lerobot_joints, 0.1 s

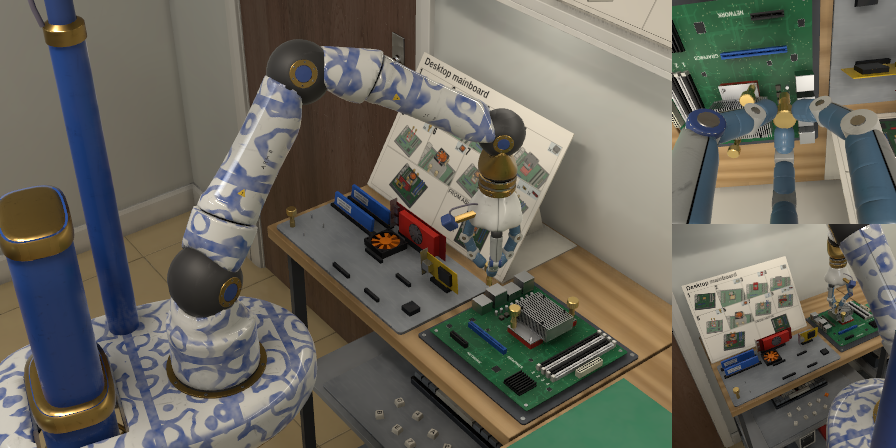R joints -31 34 -45 94 27 64 -90, 538 -9 140, -1 1 -100, 37 93 0, 15, tips 0 -15 146, 14 8 146, -13 8 146. Torso joints 536. Base. Camera -156 -1246 1212, 27 77 -57, 94 -35 -4
{"j1.pos": -30.8, "j2.pos": 34.2, "j3.pos": -45.0, "j4.pos": 94.2, "j5.pos": 26.7, "j6.pos": 63.6, "j7.pos": -89.9, "grip.pos": 11, "thumb_x.pos": 0.0, "thumb_y.pos": -15.1, "thumb_z.pos": 146.0, "index_x.pos": 13.8, "index_y.pos": 8.1, "index_z.pos": 145.8, "middle_x.pos": -13.3, "middle_y.pos": 8.1, "middle_z.pos": 146.0, "t1.pos": 536.5, "forward.pos": 0.0, "left.pos": 0.0, "turn_left.pos": 0.0}

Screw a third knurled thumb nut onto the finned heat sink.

{"j1.pos": -22.8, "j2.pos": 37.0, "j3.pos": -43.1, "j4.pos": 89.3, "j5.pos": 27.3, "j6.pos": 65.0, "j7.pos": -102.1, "grip.pos": 0, "thumb_x.pos": 0.0, "thumb_y.pos": -7.3, "thumb_z.pos": 142.6, "index_x.pos": 3.8, "index_y.pos": 2.4, "index_z.pos": 140.2, "middle_x.pos": -3.5, "middle_y.pos": 2.9, "middle_z.pos": 141.0, "t1.pos": 537.6, "forward.pos": 0.0, "left.pos": 0.0, "turn_left.pos": 0.0}
